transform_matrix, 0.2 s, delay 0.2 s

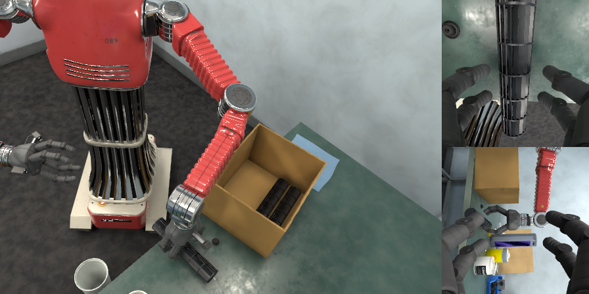R 464 -7 186, 9 100 -1, 0 1 100, 71, tips 18 -44 147, 18 43 147, -18 43 147, -18 -43 147. L 627 312 54, -1 0 -100, 73 -69 0, 60, tips 18 39 147, 18 -37 146, -18 -37 146, -18 37 146. Camera 991 290 959, -62 12 -77, 3 99 14
right matrix: -0.996 0.004 0.091 0.464 0.091 0.006 0.996 -0.007 0.004 1.000 -0.006 0.186; gripper: 0.071; thumb: 0.018 -0.044 0.147; index: 0.018 0.043 0.147; middle: -0.018 0.043 0.147; ring: -0.018 -0.043 0.147
left matrix: 0.688 0.725 -0.006 0.627 0.725 -0.688 0.000 0.312 -0.004 -0.004 -1.000 0.054; gripper: 0.060; thumb: 0.018 0.039 0.147; index: 0.018 -0.037 0.146; middle: -0.018 -0.037 0.146; ring: -0.018 0.037 0.146

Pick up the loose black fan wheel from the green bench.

right matrix: -0.996 0.004 0.091 0.464 0.091 0.005 0.996 -0.007 0.004 1.000 -0.006 0.186; gripper: 0.072; index: 0.018 0.044 0.147; middle: -0.018 0.044 0.147; ring: -0.018 -0.044 0.147
left matrix: 0.688 0.726 -0.004 0.626 0.726 -0.688 0.001 0.313 -0.002 -0.003 -1.000 0.030; gripper: 0.066; thumb: 0.018 0.041 0.147; index: 0.018 -0.041 0.147; middle: -0.018 -0.041 0.147; ring: -0.018 0.041 0.147
